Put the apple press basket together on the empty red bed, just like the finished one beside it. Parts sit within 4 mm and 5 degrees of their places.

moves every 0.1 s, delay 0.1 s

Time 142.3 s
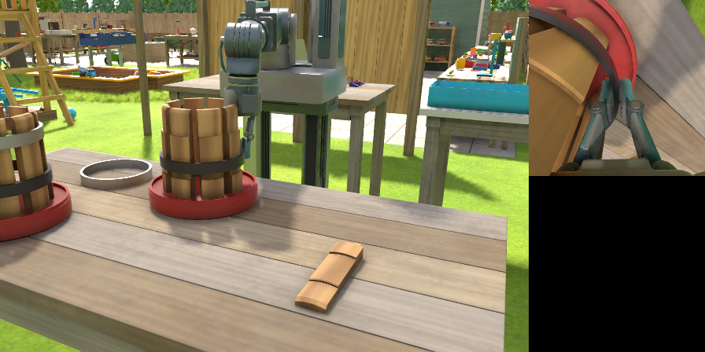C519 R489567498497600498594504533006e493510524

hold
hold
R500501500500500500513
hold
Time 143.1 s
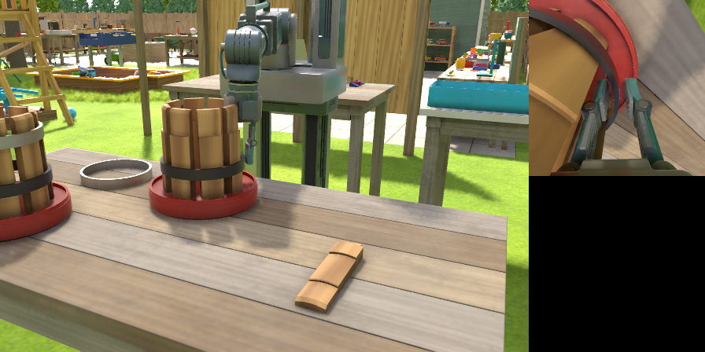C519 R489569498496600498594504533019e493511524

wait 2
R500487500
R500474500
R500461500
R500457500
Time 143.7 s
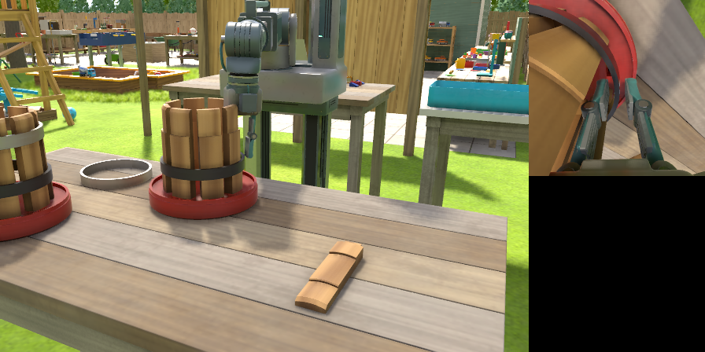C519 R489562498496600498594504533019e493505524

R500452500
R500449500
R500444500
R498442501500500500506
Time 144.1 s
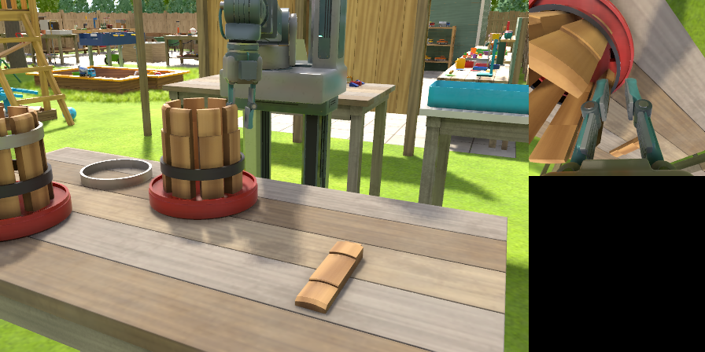C519 R489544498496600498594504533019e493490524

R489445507500502499500
R477453516500504499500
R463467526500505499500
R452482533500506499500
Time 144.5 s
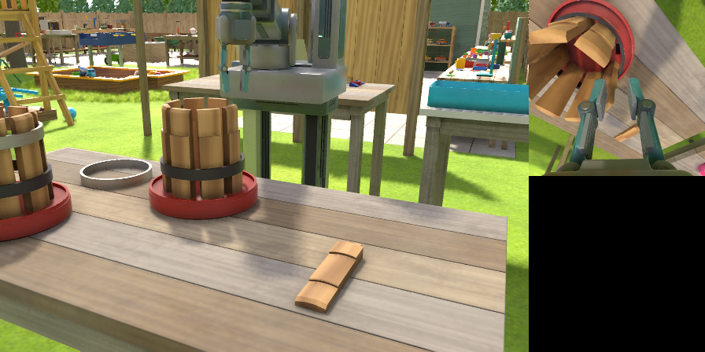C519 R482527502497600498595503530025e487476528

R447496537500506499500
R446507538501506499500
R447519535501506499500
R450531530501506499500
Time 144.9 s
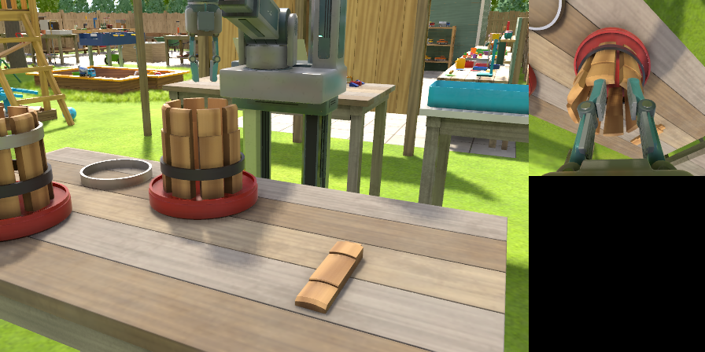C519 R464528515499600498597501523025e472477539

R454541524501505500500
R459548520501505500500
R462552517500505501500
R465555515500504500500
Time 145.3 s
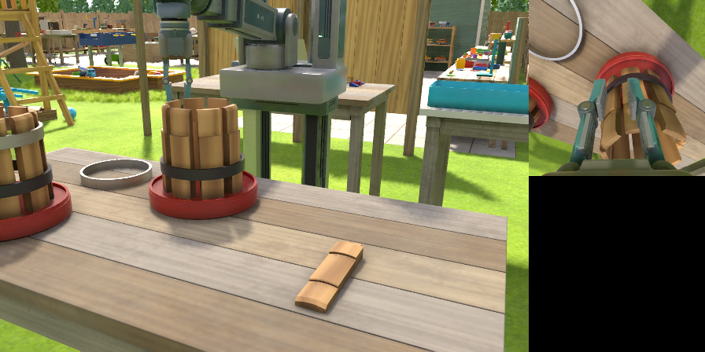C519 R449544522500600499599500517025e459490546

R466556514500504500500
R468557512501504500500
R469556512501505501500
R472554511501504501500
